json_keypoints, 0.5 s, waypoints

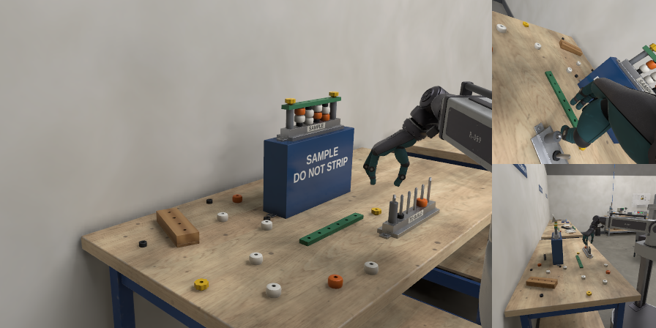R 365 -416 151, 0 -1 -100, 99 15 0, 44, tips 15 18 122, 21 77 123, 4 77 123, -12 77 119, -27 78 107. Base. Camera 209 807 526, 39 -88 -27, -91 -41 0
{"arm": {"points": [364.8, -415.1, 271.4, 332.9, -421.0, 151.5, 396.4, -411.5, 151.4], "thumb": [15.3, 18.0, 121.8], "index": [21.3, 77.3, 122.6], "middle": [3.8, 77.1, 122.8], "ring": [-12.4, 77.5, 119.2], "little": [-27.2, 78.5, 106.8]}, "base": [0.0, 0.0, 0.000]}

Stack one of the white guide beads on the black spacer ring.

{"arm": {"points": [473.1, -269.1, 213.3, 448.8, -290.5, 93.5, 496.9, -248.3, 93.2], "thumb": [15.4, 17.8, 121.8], "index": [21.4, 77.4, 122.6], "middle": [3.9, 77.2, 122.8], "ring": [-12.4, 77.7, 119.2], "little": [-27.8, 78.4, 106.9]}, "base": [0.0, -0.2, 0.000]}
